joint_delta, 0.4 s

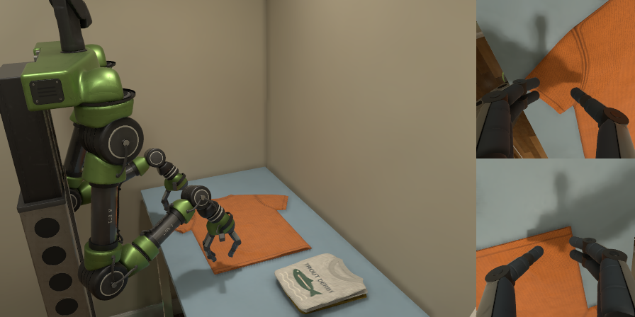R joints -24 -19 132 -22 -79 -148, 372 -134 862, 0 0 -100, -98 18 0, 39, tips 0 -27 144, 12 29 146, -12 29 146. L joints 9 -33 141 19 -72 151, 311 222 862, 0 0 -100, 94 -34 0, 47, tips 0 32 145, 12 -32 146, -12 -32 146. Torso joints 609. Base. Camera 37 -1225 1693, 32 86 -39, 93 -36 -3

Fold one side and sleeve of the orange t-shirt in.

R496486471495537520495t500502501i500497500m500497500 L494452482497566493493t500498501i500504501m500504501 B500500500
